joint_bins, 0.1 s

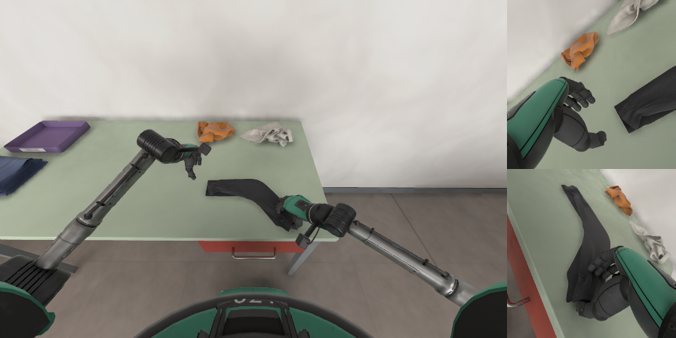R joints 2 50 -38 120 28 -42 15, 370 -120 821, 9 8 -99, 80 59 12, 58, tips 15 11 124, 21 83 125, 4 83 125, -12 84 122, -28 86 109. L joints 23 38 -26 113 24 -80 35, 500 206 938, -1 0 -100, -100 0 1, 52, tips 15 -13 124, 21 -80 125, 4 -81 125, -13 -81 121, -28 -83 110. Torso joints 334. Base. Head 0 46. Camera 100 0 1389, 66 0 -75, 0 -100 0

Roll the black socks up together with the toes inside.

128 128 128 127 128 129 128 154 128 128 128 128 128 128 128 128 128 128 128 128 128 128 128 128 128 128 128 128 128 128 139 128 128 128 128 128 128 128 128 128 128 128 128 128 128 128 128 128 128 128 128 128
